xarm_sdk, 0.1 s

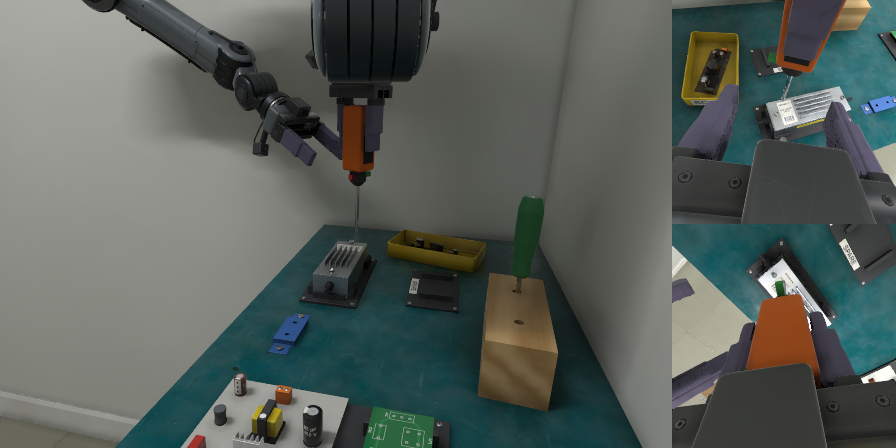R 255 68 228, 0 -1 -100, 29 -96 1, 46. L 235 148 200, 29 -81 -50, -94 -34 0, 80. Base. Camera -185 -580 326, 50 81 -30, 86 -52 2
right.set_servo_cartesian([255.3, 68.4, 227.8, 179.4, 0.1, 16.7])
right.set_gripper_position(418)
left.set_servo_cartesian([234.8, 148.2, 200.3, -179.7, -59.9, -70.4])
left.set_gripper_position(720)
base.move(0.0, 0.0, 0.0)

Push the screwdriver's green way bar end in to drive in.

right.set_servo_cartesian([256.9, 83.6, 225.9, 179.9, -0.2, 19.4])
right.set_gripper_position(328)
left.set_servo_cartesian([234.8, 147.6, 200.1, -179.9, -59.9, -70.3])
base.move(0.0, 0.1, 0.0)
